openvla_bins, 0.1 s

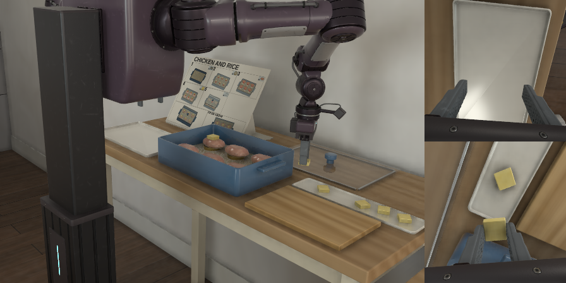R 262 48 1385, -2 95 32, -30 30 -91, 29. L -217 -142 1709, -2 95 31, -73 20 -65, 76. Base. Camera 560, 2 -95 -31

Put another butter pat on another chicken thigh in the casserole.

117 119 131 127 133 129 61 128 128 128 128 128 128 176 128 128 128
